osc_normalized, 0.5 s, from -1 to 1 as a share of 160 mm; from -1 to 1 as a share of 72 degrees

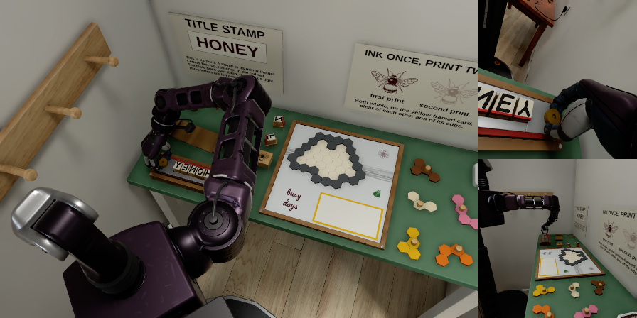R 474 -145 39, 0 -1 -100, -26 97 -1, 22, tips 12 20 104, 20 54 106, 5 55 105, -9 34 55, -18 33 50. Base. Camera -216 -122 980, 51 -19 -84, -49 -87 -10

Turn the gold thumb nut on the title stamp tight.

[-0.004, 0.004, 0.007, -0.004, 0.002, -0.471, 0.92, 0.006, 0.097, -0.026, -0.010, -0.037, -0.014, -0.006, -0.056, -0.018, 0.000, 0.000, -0.015, -0.002, 0.000, -0.013, 0.000, 0.000, 0.000]
